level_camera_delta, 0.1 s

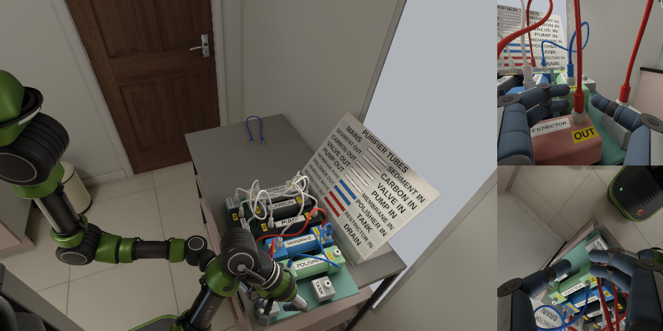R 78 725 253, 12 99 -2, -94 12 31, 23, tips 0 -21 130, 12 19 131, -12 19 131. L 57 825 384, 100 -7 -3, -3 8 -100, 28, tips 0 23 130, 12 -22 131, -12 -22 130. Base. Camera 1757, 1 70 72, 100 -1 0

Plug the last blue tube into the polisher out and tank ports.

R500501500500500500499t500500500i500500500m500500501 L495500500500500500499t500500500i500500500m500500500 B500500500
